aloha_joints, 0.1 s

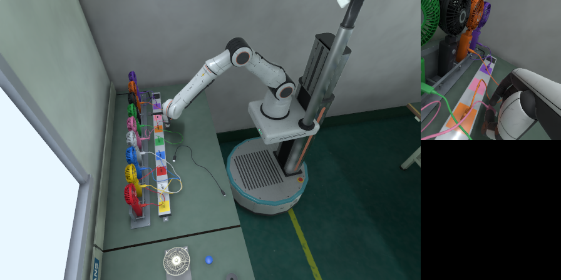R joints -2 41 92 148 -69 -27, 689 -132 36, 15 -8 -99, -13 -99 6, 2, tips 25 49 154, 26 82 157, 9 63 93, -14 59 83, -31 58 76. Torso joints 479. Base. Camera 688 956 1137, -15 -62 -77, -97 25 -1
[-0.039, 0.708, 1.612, 2.583, -1.200, -0.464, 0.01, 0.025, 0.049, 0.154, 0.026, 0.082, 0.157, 0.009, 0.063, 0.093, -0.014, 0.059, 0.083, -0.031, 0.058, 0.076, 0.479, 0.000, 0.000, 0.000]

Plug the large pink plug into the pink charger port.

[-0.041, 0.726, 1.595, 2.583, -1.200, -0.464, 0.00, 0.024, 0.051, 0.153, 0.026, 0.080, 0.155, 0.009, 0.062, 0.093, -0.015, 0.060, 0.083, -0.030, 0.058, 0.076, 0.479, 0.000, 0.000, 0.000]
